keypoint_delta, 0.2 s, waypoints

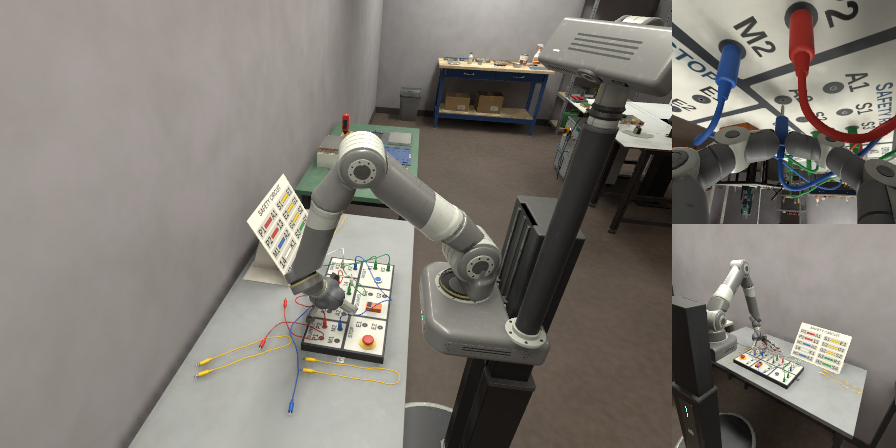R 45 912 1005, 42 77 48, -75 0 66, 4, tips 0 -16 159, 30 126 156, 0 11 161, -30 126 155. Base. Camera 1844, 1 51 86, 100 -2 0

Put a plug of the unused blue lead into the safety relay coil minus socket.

R499506499499498505505498499t500512492i500500500m500481488r500500500
